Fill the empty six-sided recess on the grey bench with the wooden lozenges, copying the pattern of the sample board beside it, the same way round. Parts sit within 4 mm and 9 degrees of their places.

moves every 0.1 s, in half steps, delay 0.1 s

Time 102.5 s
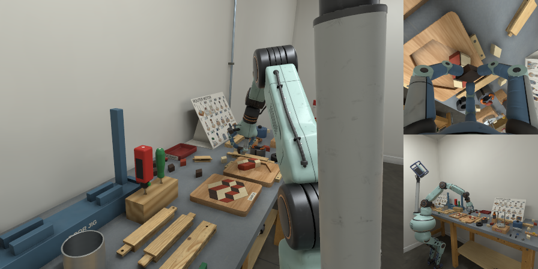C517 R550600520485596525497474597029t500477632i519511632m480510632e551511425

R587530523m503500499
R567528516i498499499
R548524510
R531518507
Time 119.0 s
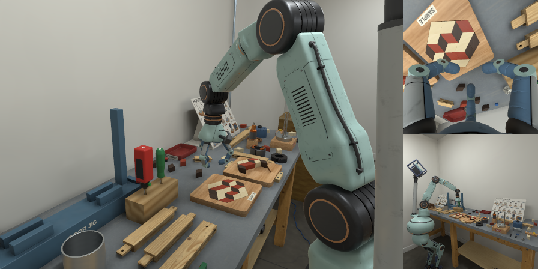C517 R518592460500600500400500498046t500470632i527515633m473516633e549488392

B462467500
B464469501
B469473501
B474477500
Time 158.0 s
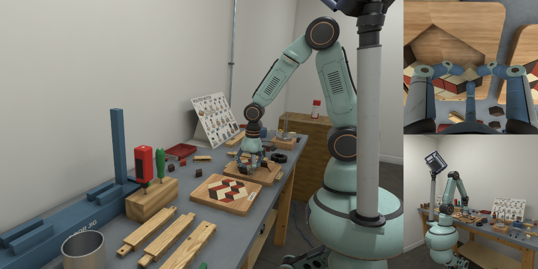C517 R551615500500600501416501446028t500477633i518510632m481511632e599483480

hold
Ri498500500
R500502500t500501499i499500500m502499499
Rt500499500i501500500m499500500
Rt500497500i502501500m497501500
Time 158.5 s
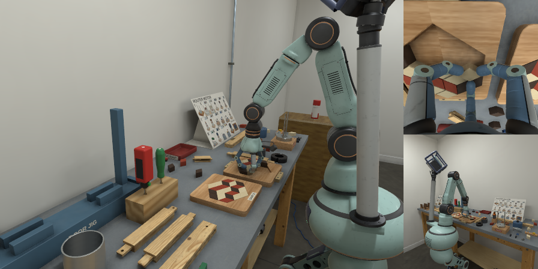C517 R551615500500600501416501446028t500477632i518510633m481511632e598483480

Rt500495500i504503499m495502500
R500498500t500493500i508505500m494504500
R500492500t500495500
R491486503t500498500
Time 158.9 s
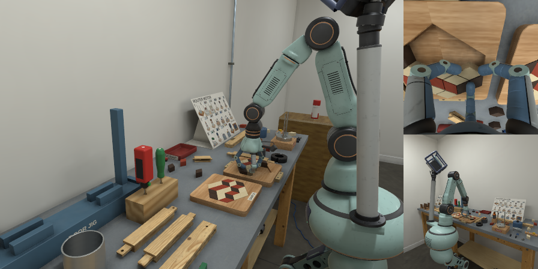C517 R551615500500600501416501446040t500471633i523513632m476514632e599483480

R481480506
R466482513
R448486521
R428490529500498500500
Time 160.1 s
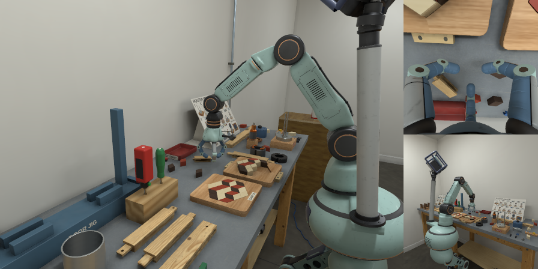C517 R507610517501600500418501443044t500470633i526515633m474515632e571500491

R408500534
R416504533501498501500
R424508530501498501500
R440514524
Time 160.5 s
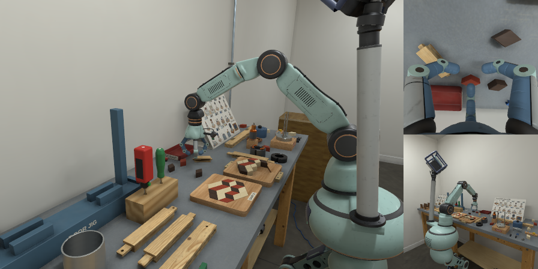C517 R486610525500600500419500441044t500470633i526515633m474515632e559513495

R457518518
R470520512
R481522506501498501500
R491518503
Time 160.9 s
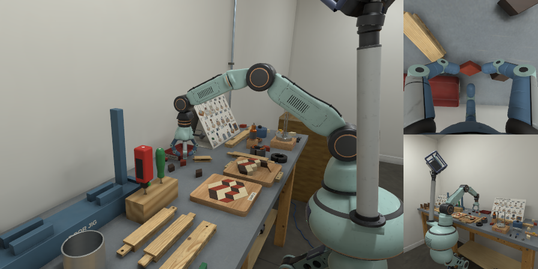C517 R479614528500600500419500441044t500470633i526515633m474515632e554522497

R496512501
R499506501
hold
hold
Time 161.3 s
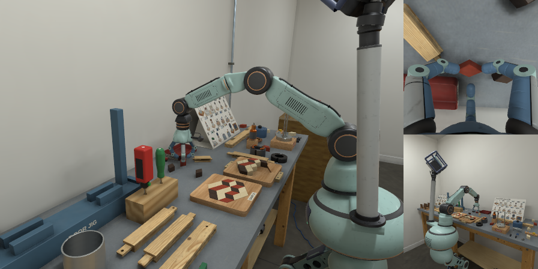C517 R478616528500600500420500440044t500470633i526515633m474515632e553523497

R501508501497502500500i498499500m502499500
R504516502497504500500t500503500i495498500m504498500
R503514503500504500500
R500506500t500506500i496498500m504497500
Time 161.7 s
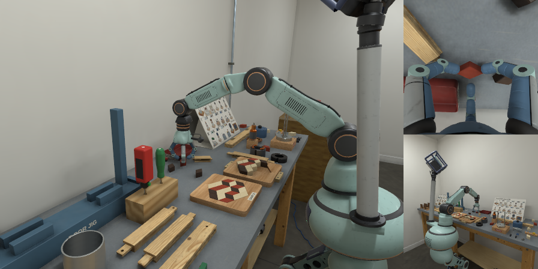C517 R479619528500600499419499442040t500471633i524514633m477514632e553524498

Rt500505500i496497500m504497500
Rt500504500i496497500m504497500
Rt500503500i496497500m504498500
Rt500503500i495498500m504498500
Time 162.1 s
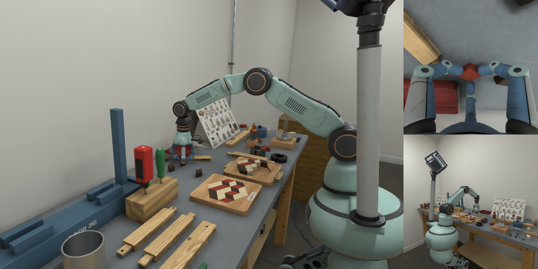C517 R479619528500600500418500442029t500477633i519511633m481511632e553524498

Rt500499499i499500499m501499499
Rt500501498i496499497m503498497
hold
R500498500i497499498m503499498
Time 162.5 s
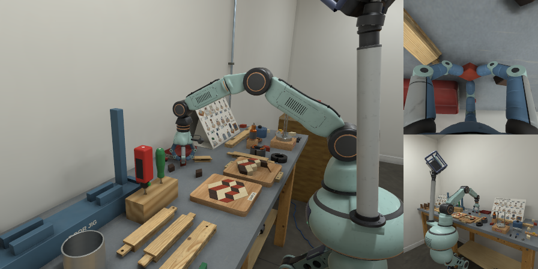C517 R479619528500600500419500442028t500476632i518510632m481510632e553524498

R500488500
R503478500
R508466500500504500500
R518456499500508500500
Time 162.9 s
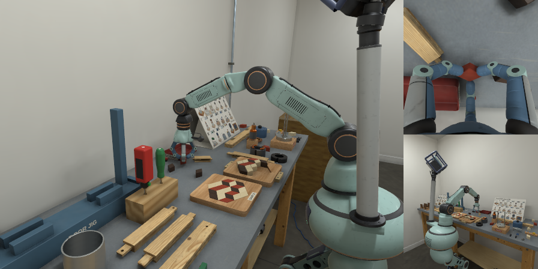C517 R480615528500600500418500443028t500476632i518510632m481511632e555521498

R537456495500512500500
R557464493500520500500
R577474491500528500500
R592484490499532499500
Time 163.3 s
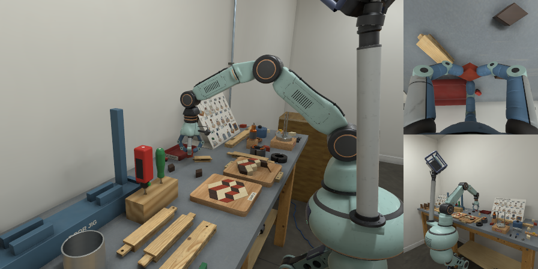C517 R491607527499600500410499456028t500476632i518510632m481511632e564508495

R599490489499536499500
R602496489499538499500
R601498488499536499500
R601498488499536499500
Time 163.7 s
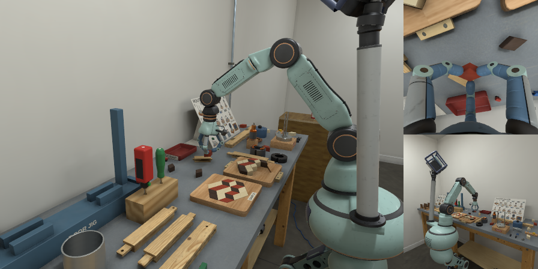C517 R516606524499600499401499485028t500476632i518510632m481511632e578496492

R601498488499536499500
R602500489500536497500
R599500489500536497500
R599498489499536499500
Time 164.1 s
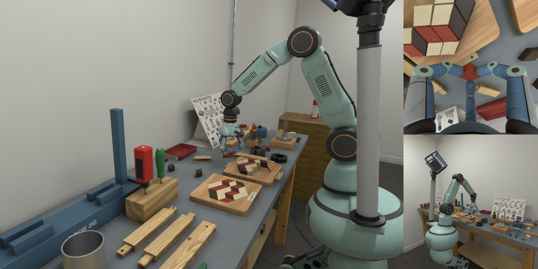C517 R535606522499600500400499509028t500476632i518510632m481511632e591487487

R599498489499536499500
R599500489499536499500
R589502490499530499500
R575504492500526497500
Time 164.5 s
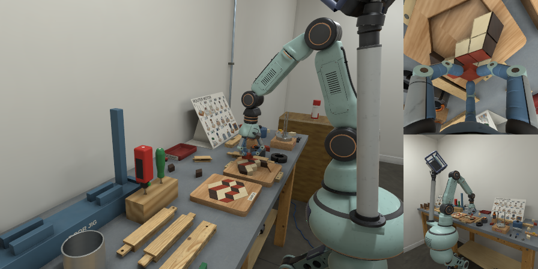C517 R558606520498600499407499536028t500476632i518510632m481511632e604482482

R560506493500522497500
R544510494500516497500
R528512495499510499500t500501500m503498499
R516512499500504500500
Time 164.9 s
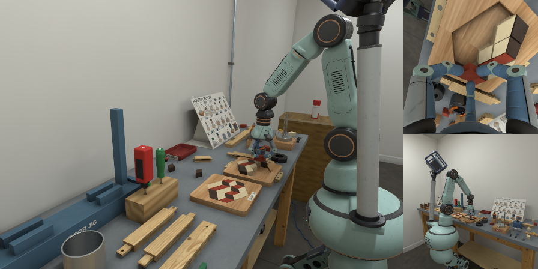C517 R567608519499600499411500546028t500476632i518510632m481511632e607480479

R508508500
R504506499
Ri498499499m504498498
hold
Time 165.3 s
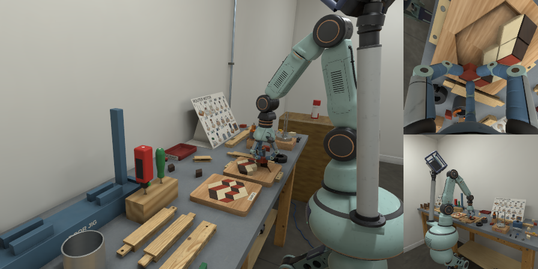C517 R568610519499600499411499546028t500476632i518510632m481510633e607480480

hold
R499500501503500497500
R497504500506498495500
R499506499506498495500
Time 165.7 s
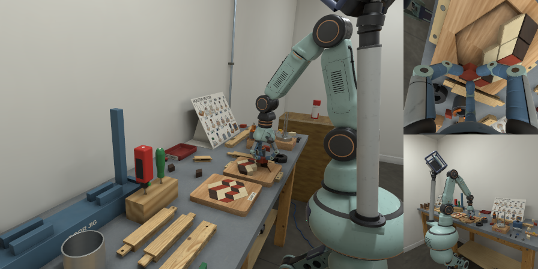C517 R568610519501600501411500546028t500476633i518509632m481510632e607481480

R499510499
R500512500
R500512500
R500510500
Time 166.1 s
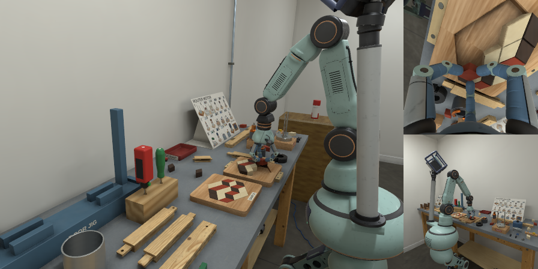C517 R568612519502600502411501546028t500476633i518509632m481510632e605481481

R500510500i499500500
R500510500
R500510500
R500510500m503498498
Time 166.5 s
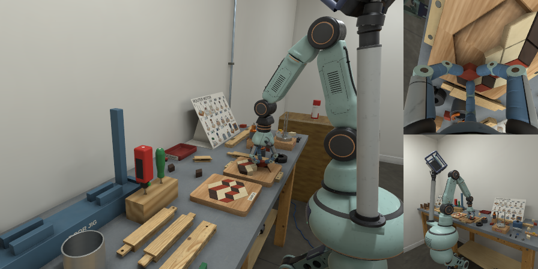C517 R567615519502600502411501546028t500476633i518509632m481510632e603482482

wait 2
R500500500
hold
Rm502499499
Rt500501500i499500500m501500500
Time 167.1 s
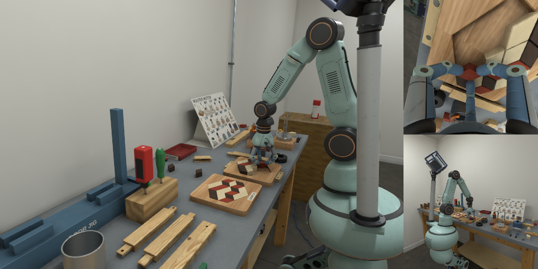C517 R567615519502600503411501546028t500476633i518509632m481510632e603482483

R500502500t500499500i501501500m499501500
Rt500496500i503502500m497502500
R500500500t500494500i506504500m494503500
R500494500t500494500i507505500m493504500
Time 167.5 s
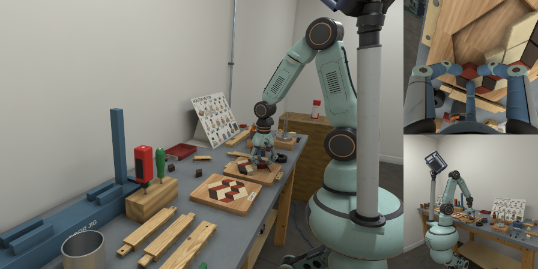C517 R567616519502600503411501546035t500473633i521511633m479512632e602482483

R497488500
R487482498t500499500
R475480494
R452482487
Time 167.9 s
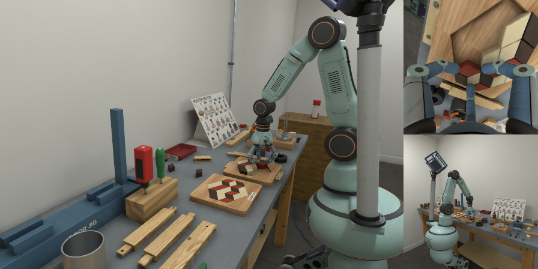C517 R565612518502600503411501546045t500469633i526515633m474515632e604481481

R431486482
R413492480499498501500
R400496478
R395500475499498501500
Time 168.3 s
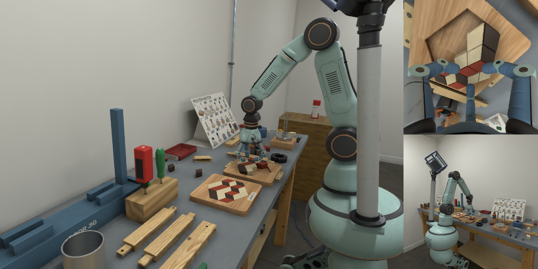C517 R547610514502600502411501545045t500470633i526515633m473515632e597484483

R395500475497498503500
R396500474
R396502474
R395502475500498503500
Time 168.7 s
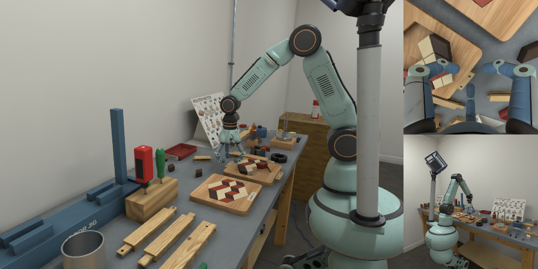C517 R524610508502600501410501544045t500470633i526515633m473515632e584490485

R399502477
R409506479497498503500
R424510481
R440516485
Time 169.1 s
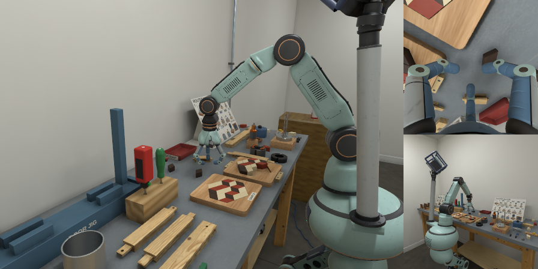C517 R503611503501600500410501543045t500470633i526515633m473515632e572498485

R456520489
R472522493500500503500
R483522497
R493516498
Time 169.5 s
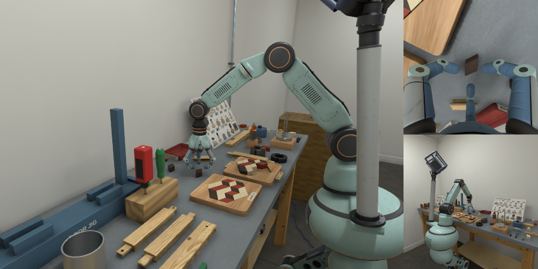C517 R497615501500600500410500543045t500470633i526515633m473515632e566503485

R497510500
R500504500
hold
hold
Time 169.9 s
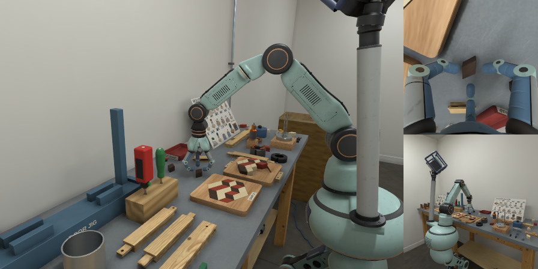C517 R497617501500600500410500543045t500470633i526515633m473515632e565504485

R500502500t500499500i499500500m501500500
R500510500t500503500i496498500m504498500
R501518501500502500500
R501514501t500504500i496497500m504498500
Rt500505500i496497500m504498500
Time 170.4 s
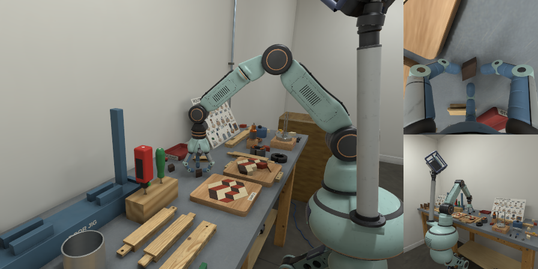C517 R497619502500600500410500544038t500472633i523513633m477513632e564505486

Ri496498500m504498500
Rt500504500i495498500m504498500
Rt500503500i495498500m504498500
Rt500499500i500499500m504497500
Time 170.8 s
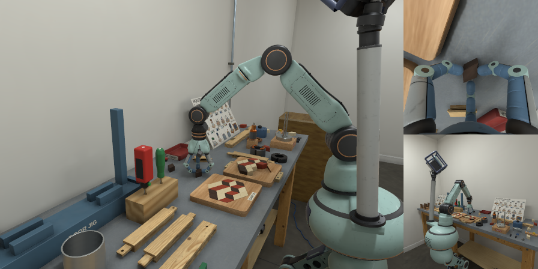C517 R497619501500600500410500544028t500477633i519511633m481511632e564505485

Rt500499500i499499499m500499500
Rt500502498i496497497m502498498
Ri497498498m501499498
R500498500t500503499i497498499m502499499
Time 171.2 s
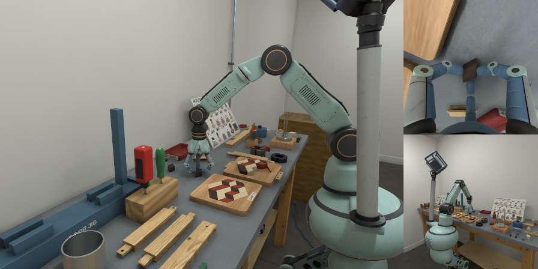C517 R497619501500600500410500544027t500476632i518511633m482510632e564505486

R500490500
R500478500
R508464500500496500500i497497498
R518454502500492500500
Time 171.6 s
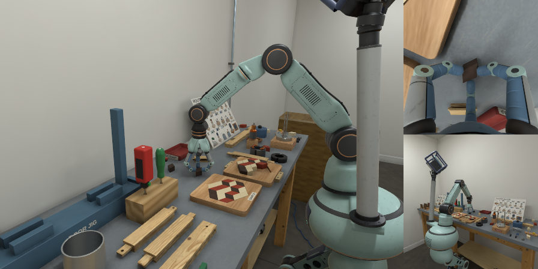C517 R498615502500600500410500543027t500477633i517511633m482511633e567502485

R537458507500484500500
R556466510500476500500
R577474512500466500500
R594482516499460499500
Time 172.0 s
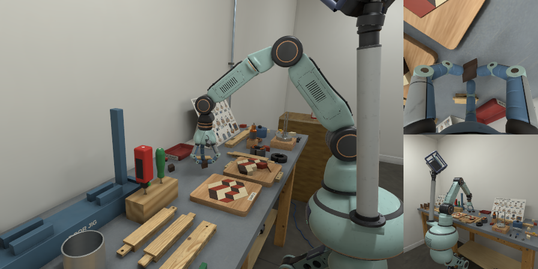C517 R507607503499600500404499530027t500477633i517511633m483511633e578494484

R600492516499456499500i497496498m502497498
R603498516500454500500
R603500516500454500500
R603498516501456499500i498496498
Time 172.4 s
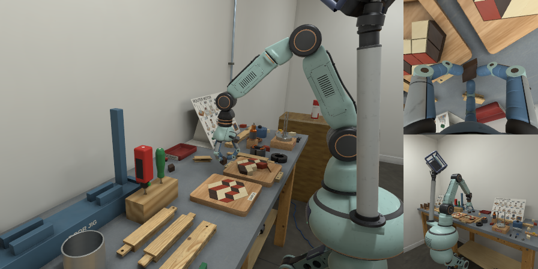C517 R529606507498600500400498496027t500476633i517510633m483510632e592486482

R603498516500456497500
R600500516500456497500
R589502515500460500500
R575504512500466500500
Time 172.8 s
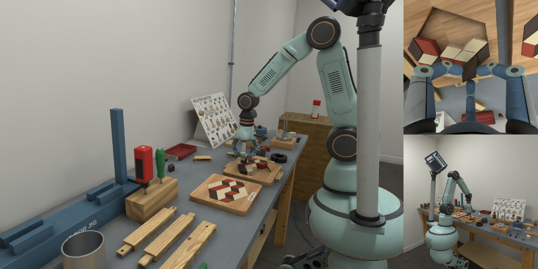C517 R553606511498600499408498461027t500476633i518510633m483510632e605481479

R559506510501474499500
R545508507500482497500
R528510504500488497500
R517510503501494499500
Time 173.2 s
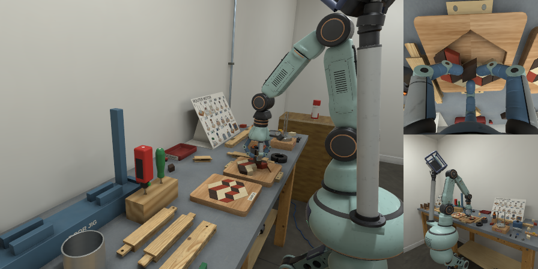C517 R563608512498600499415498448027t500476633i518510633m483510632e608480477

R508508503
R504506502
hold
hold
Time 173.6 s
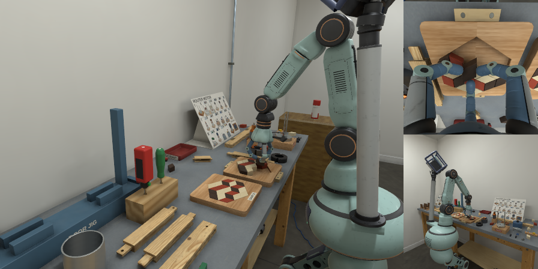C517 R564609513499600500415499447027t500476633i518510633m483510632e608480478

hold
R499500499500500497500t500504498m501498500
R499502499503498494500
R499504499504498493500
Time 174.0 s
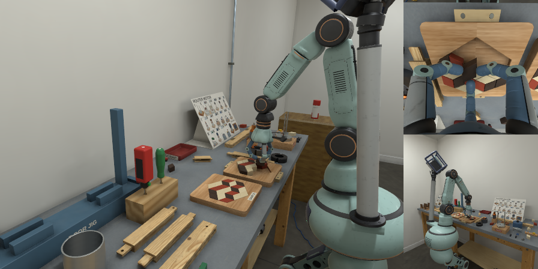C517 R564609512501600501416501446027t500476633i518510633m483510633e607480478

R499504496504500493500
R500504497503500494500
R499508499
R500510500
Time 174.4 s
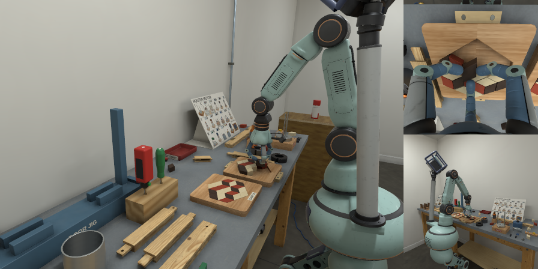C517 R564611512505600503416506446027t500476633i518510633m483510633e606481479

R500512500
R500512500
R501512499
R501510499
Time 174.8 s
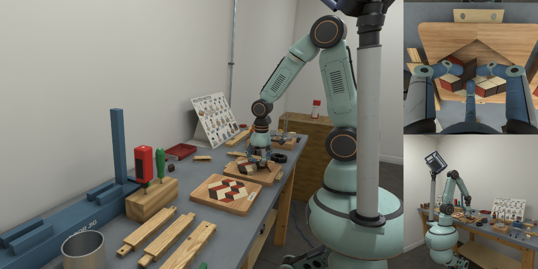C517 R564613512505600503416505446027t500476633i518510633m483510633e604481480

R499510501
R497510503500502500500
R500508503
hold
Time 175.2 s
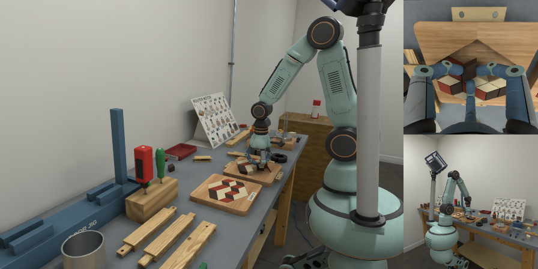C517 R564615512505600503415505447027t500476633i518510633m483510632e602482481

hold
R500500500
Rt500503498i498498499
Rt500501499i499499499m500499499
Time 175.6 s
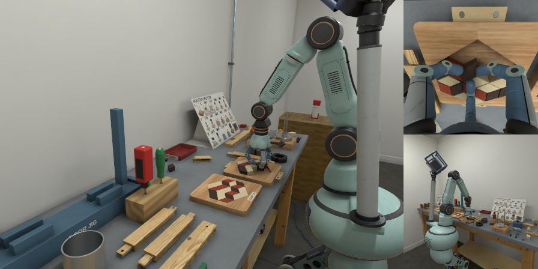C517 R564615512505600503415505447027t500476633i518510633m483510633e602482481

R500502500t500499500i501500500m499500500
Rt500497500i503501500m497502500
Rt500495500i505503500m495503500
R500496500t500494500i508505500m490506501
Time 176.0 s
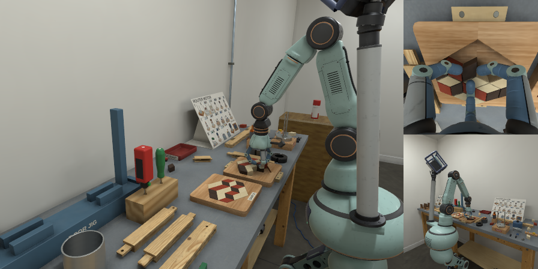C517 R564615512505600503415505447034t500472633i521511633m480511632e602482482

R500488500m490506501
R503480509499502499500i504503500m494504501
R508476520499506499500m499501500
R514472539500514500500
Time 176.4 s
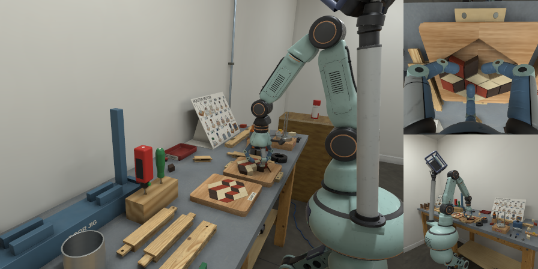C517 R565612514505600502414506449046t500469633i526515633m472516633e604481480

R522468559501522501500t500501500
R529470574504532504500
R533476584505540506500
R534480592505546506500
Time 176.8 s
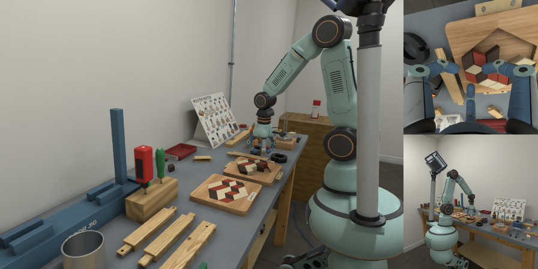C517 R571605530502600503405503470045t500470633i526515633m473516633e607481481

R534484592501548504500
R535488593500550503500
R534492594500552500500
R532496593500552500500
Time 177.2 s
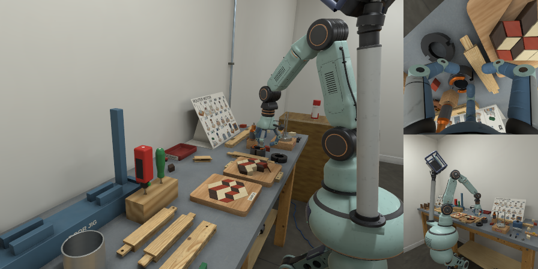C517 R578602550500600502400500507045t500470633i526515633m473516633e605483489

R534500594500552500500
R534508594500548500500
R531514592499542501500
R528524586499536501500
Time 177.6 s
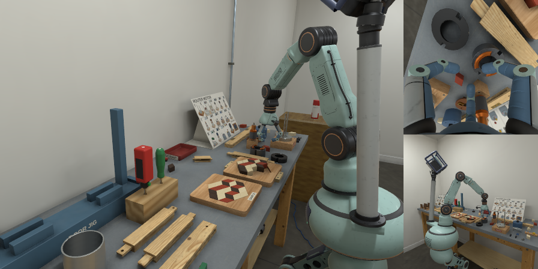C517 R585603570500600500409500542045t500470633i526515633m473516633e604489504

R523534577500530500500
R518542560501520499500
R511544541
R506536527
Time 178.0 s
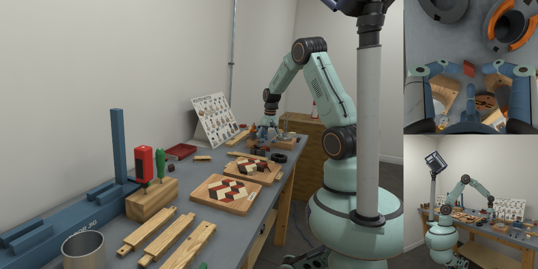C517 R589612584500600499417501555045t500470633i526515633m473516633e603496517

R502528517
R501518510
R500512506
hold
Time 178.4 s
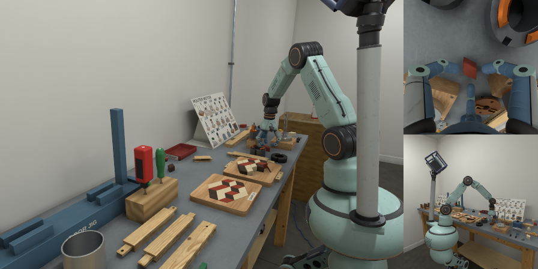C517 R590616587500600500417500555045t500470633i526515633m473516633e602499521

R501502501
hold
R500500500
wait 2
R501510501t500501500i496498500m503498500
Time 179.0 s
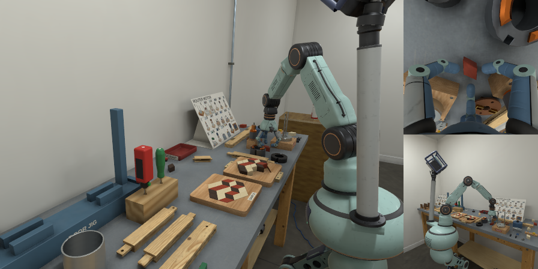C517 R590617587500600500416500555045t500470633i526515633m473516633e602499521

R503518503t500503500i495497500m505497500
R501514501t500505500
Rt500506500i495497500m505497500
Rt500505500i495497500m505497500
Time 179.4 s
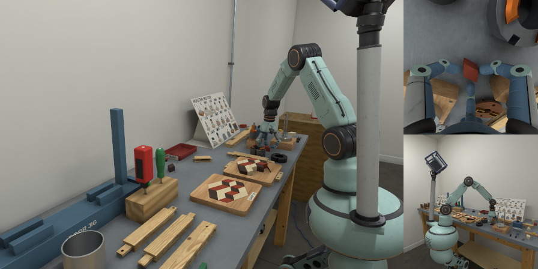C517 R590619587500600500416500555036t500474633i522512633m477513633e602500523

R500500500t500504500i495497500m505497500
Rt500503500i495497500m505497500
Rt500500498i498499498m502499498
Rt500501498i496498497m504498497
